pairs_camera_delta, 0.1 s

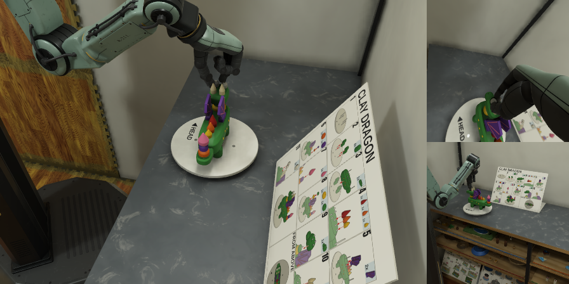R 8 -151 930, 1 71 70, 86 -36 36, 5, tips 20 40 148, 21 73 150, 8 53 81, -13 49 73. Base. Camera 715, -1 -72 -69

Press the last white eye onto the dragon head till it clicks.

position x=+0 y=-2 z=-1 grip=+3 thumb thumb_x=+0 thumb_y=-1 thumb_z=+1 index index_x=-1 index_y=+1 index_z=+0 middle middle_x=+0 middle_y=+1 middle_z=+3 ring ring_x=+0 ring_y=+0 ring_z=+6 | base forward=+0 left=+0 turn_left=+0.0
